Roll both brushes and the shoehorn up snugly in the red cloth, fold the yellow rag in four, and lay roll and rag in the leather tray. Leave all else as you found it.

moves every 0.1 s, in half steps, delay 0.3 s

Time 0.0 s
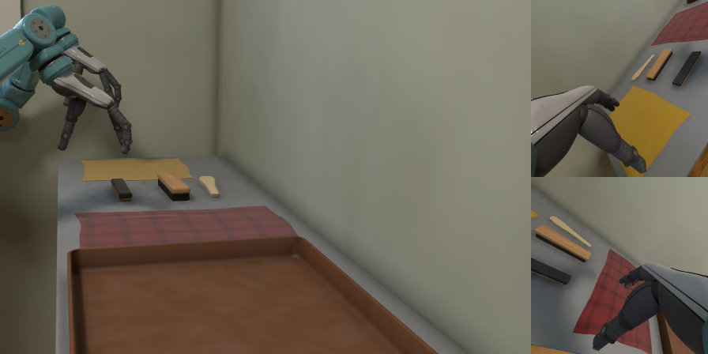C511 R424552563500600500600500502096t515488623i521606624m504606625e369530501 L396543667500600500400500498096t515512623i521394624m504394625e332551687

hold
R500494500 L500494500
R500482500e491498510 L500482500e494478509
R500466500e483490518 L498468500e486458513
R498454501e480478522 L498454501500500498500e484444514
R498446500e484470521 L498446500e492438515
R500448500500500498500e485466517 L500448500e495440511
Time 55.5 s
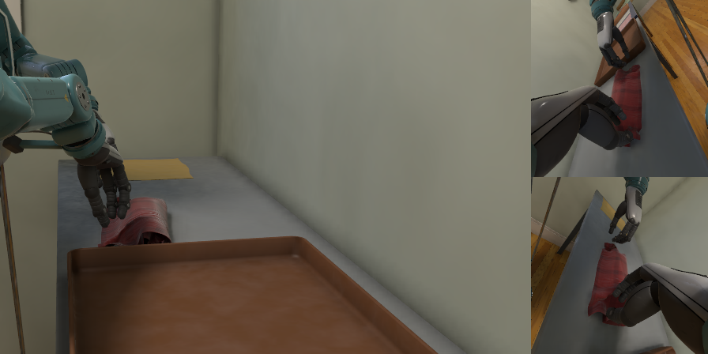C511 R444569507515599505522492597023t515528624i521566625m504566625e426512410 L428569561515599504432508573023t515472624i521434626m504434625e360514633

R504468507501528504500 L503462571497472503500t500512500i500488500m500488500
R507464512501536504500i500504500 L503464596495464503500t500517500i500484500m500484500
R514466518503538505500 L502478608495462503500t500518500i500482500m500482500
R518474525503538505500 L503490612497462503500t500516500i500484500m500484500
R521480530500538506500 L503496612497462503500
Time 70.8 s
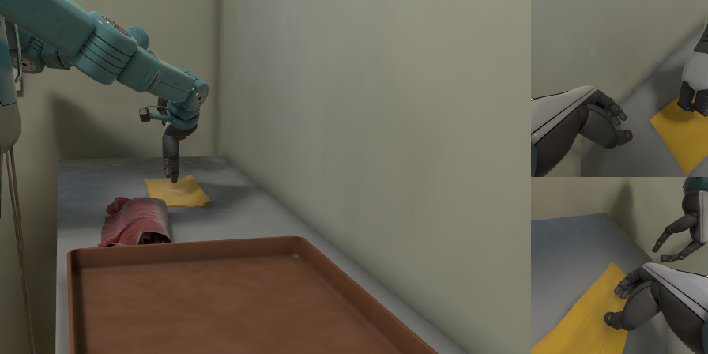C511 R454576614500600500475500597038t515520624i521573625m504573625e436506529 L451555654500600500403500474020t515471624i521436626m504436626e358512672

R500514500
hold
hold
Rt500502500i500498500m500498500
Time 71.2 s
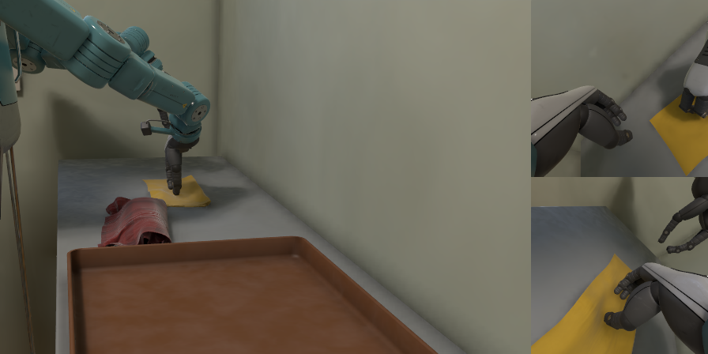C511 R455582613499600500477500597038t515520624i521573625m504573625e433508533 L451555654500600500403500474020t515471624i521436626m504436626e358512672

Rt500505500i500496500m500496500
hold
Ri500496500m500496500
Rt500504500i500496500m500496500
Rt500504500i500496500m500496500
Ri500496500m500496500
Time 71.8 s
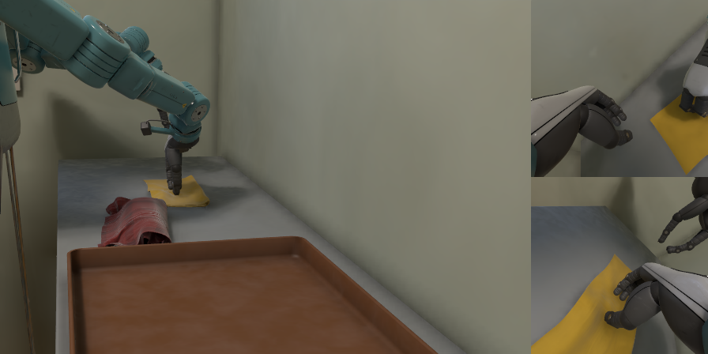C511 R455582613500600500477500597031t515523624i521569625m504569625e433508533 L451555654500600500403500474020t515471624i521436626m504436626e358512672

Rt500505500i500496500m500496500
Ri500496500m500496500
Rt500505500i500496500m500496500
Rt500505500i500495500m500496500
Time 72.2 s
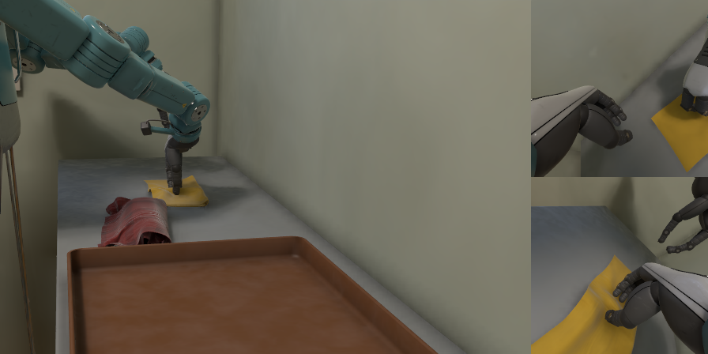C511 R455582614500600500477500597026t515525624i521565625m504565625e433508533 L451555654500600500403500474020t515471624i521436626m504436626e358512672

R499508498t500506500i500495500m500496500
Ri500495500m500496500
R499508498500500500500t501506500i500496500m500496501
Rt501507500
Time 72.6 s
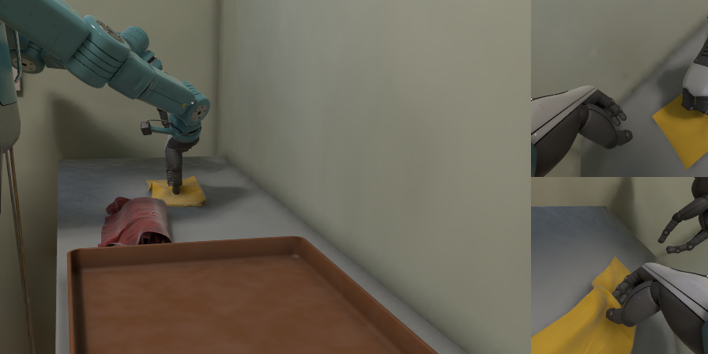C511 R455582614500600500477500597018t515528625i521560625m504560625e433508533 L451555654500600500403500474020t515471624i521436626m504436626e358512672

Rt501507499m500498500
Rt501507498i500496499m500498499
Rt501514496i499491497m500495498
Rt502517494i499488496m500494498
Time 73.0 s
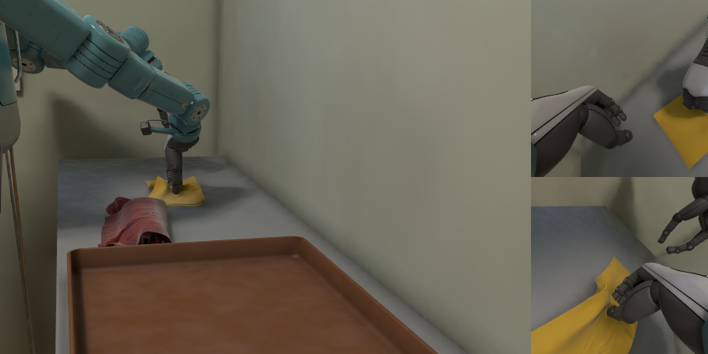C511 R455582614500600500477500597010t515532625i521557626m504557626e433508532 L451555654500600500403500474020t515471624i521436626m504436626e358512672

Rt501514496m500496499
Rt501510497i500493498
Rt501508497i500494498
Rt501506498i500495498m500498499
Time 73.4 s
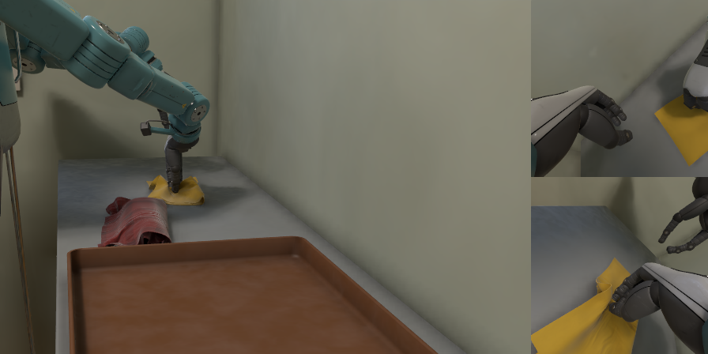C511 R455582614500600501477499597000t515538624i521553625m504554625e433508533 L451555654500600500403500474020t515471624i521436626m504436626e358512672

Rt501504499i499497499m500499500
Rt500503499
Rt500502500i500498500
Rt500501500i500499500
Rm501500500
Rt500503499i500498499
Rt501508498i500495498m500498499
Rt502515495i499490496m500495498
Rt502518493i499488495m500494497
R501500496
R501468496500500500500t502518493
R500436498e545472460
R500444498e538470472
R499478498e515484489
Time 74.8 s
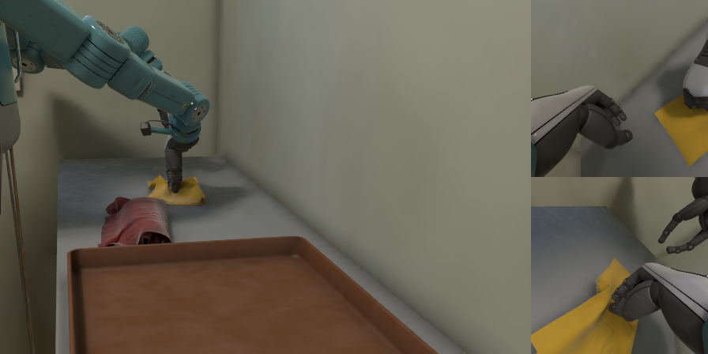C511 R455582613500600500477500597000t515538624i521553625m504554625e434508530 L451555654500600500403500474020t515471624i521436626m504436626e358512672

Re502498499
hold
hold
R500446500
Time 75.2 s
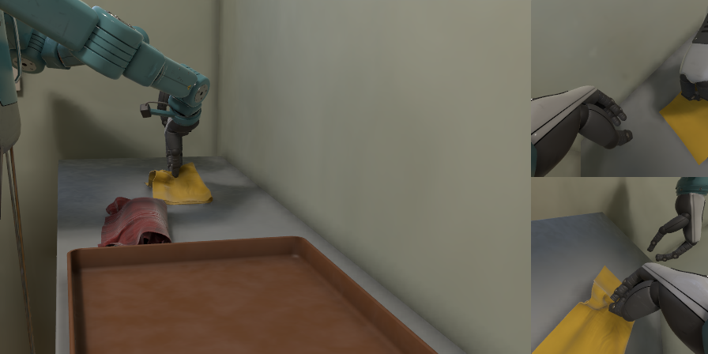C511 R455573613500600501477499597000t515538624i521553625m504554625e439504527 L451555654500600500403500474020t515471624i521436626m504436626e358512672

R501392496498498500500
R502366482
R503376464
R505396431498498501500e542446422
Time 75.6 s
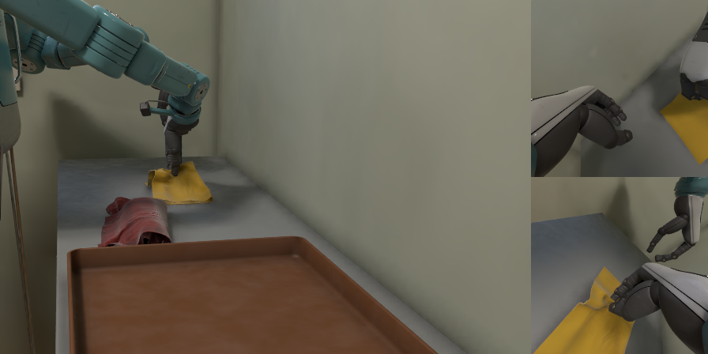C511 R455566613500600501477499597000t515538624i521553625m504554625e443499523 L451555654500600500403500474020t515471624i521436626m504436626e358512672

R508422403e536456400
R510448381498498501500e524472382
R508470370e509484374
R509482366498498501500
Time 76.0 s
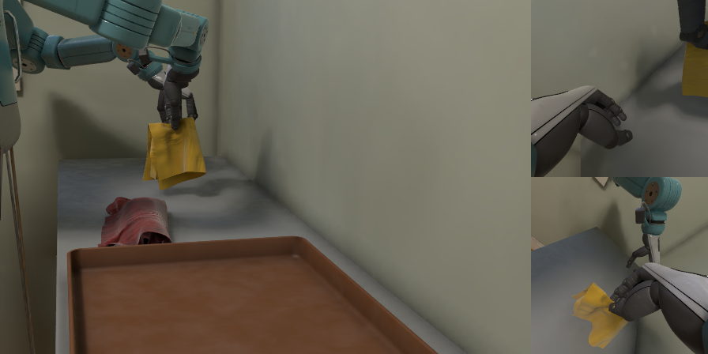C511 R456540600501600499476501597000t515538624i521553625m504554625e452488507 L451555654500600500403500474020t515471624i521436626m504436626e358512672

R509490366
R510496364496498501500
R512498365
R510502364
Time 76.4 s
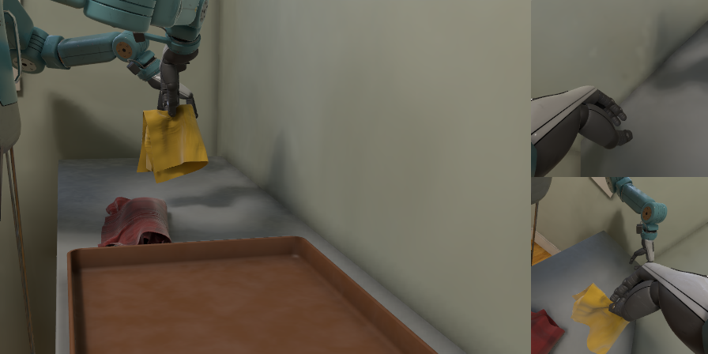C511 R458535576501600499475502597000t515538624i521553625m504554625e452486481 L451555654500600500403500474020t515471624i521436626m504436626e358512672

R510502364498498500500e448480394
R510504364e443474401
R511502367498498501500
R511504367496498501500
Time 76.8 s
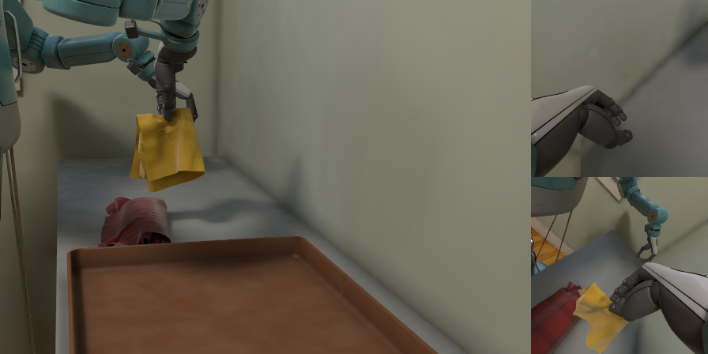C511 R460535548501600497474503597000t515538624i521553625m504554625e443483458 L451555654500600500403500474020t515471624i521436626m504436626e358512672

R509504366
R509504366
R509504366498498501500
R511504367
